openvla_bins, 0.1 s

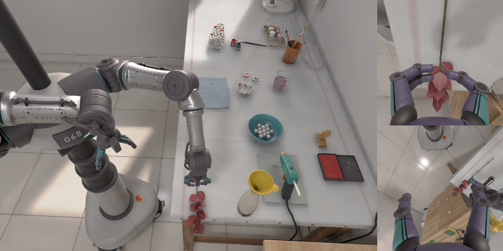R -181 73 628, 0 60 80, 74 -54 41, 83, tips 0 -50 96, 8 49 97, -8 49 97. L 29 204 877, -1 60 80, 100 4 -2, 16, tips 0 14 84, 8 -13 85, -8 -13 85. Camera 869, 0 -60 -80

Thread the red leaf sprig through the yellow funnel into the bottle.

128 128 128 128 128 128 255 128 128 128 128 128 128 128 128 128 129 133 135 128 128 128 50 128 128 128 128 128 128 128 128 128
